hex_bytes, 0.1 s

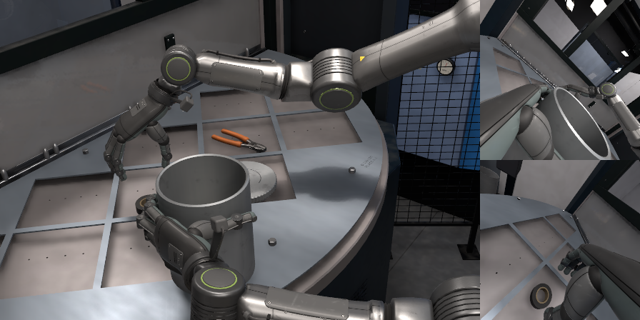R -254 639 1016, 0 100 4, -95 1 -32, 80, tips 17 7 148, 25 104 149, 5 105 149, -15 105 145, -32 106 130. L -101 570 765, 32 17 93, 94 0 -33, 114, tips 18 34 134, 25 -146 133, 5 -145 134, -15 -143 133, -34 -139 110. Camera 758, -3 53 85, 100 6 0

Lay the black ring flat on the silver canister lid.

8057F98568008008004C9800800800800800800800800800800800800800800800800800800800800800000800800800800800800800800800800800800800800800
